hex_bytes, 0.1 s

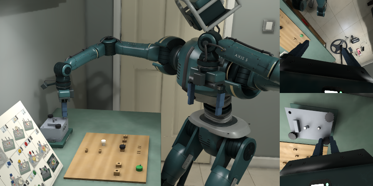R -332 563 1457, 0 100 -1, -29 1 96, 22. L 219 357 1026, 0 100 0, 60 0 -80, 110. Base. Camera 671, 1 30 95, 100 -3 0

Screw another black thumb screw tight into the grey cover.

7FE801824800800800FFF800800800800800800000800800800
